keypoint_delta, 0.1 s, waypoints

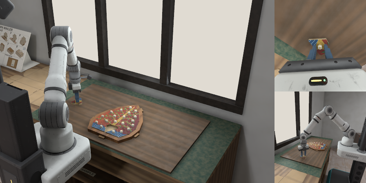R -372 1067 1802, 0 100 0, 27 0 -96, 26. Base. Camera 1849, 0 49 87, 100 0 0

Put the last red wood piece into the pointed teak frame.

R501503500499499500499500500 B500500500
